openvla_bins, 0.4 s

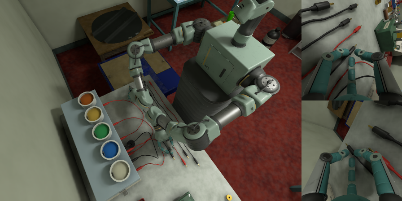R -134 -63 1135, -42 -28 86, 30 85 42, 15, tips 0 -16 146, 13 7 146, -14 8 146. L 110 287 941, 39 89 24, 35 10 -93, 16, tips 0 16 147, 14 -8 147, -13 -8 147. Base. Camera 1788, 2 -48 -88

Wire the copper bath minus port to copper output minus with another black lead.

126 131 130 128 128 128 29 128 128 128 129 129 129 128 128 128 128 131 134 128 128 128 29 128 128 128 128 128 128 128 128 128 128 128 128
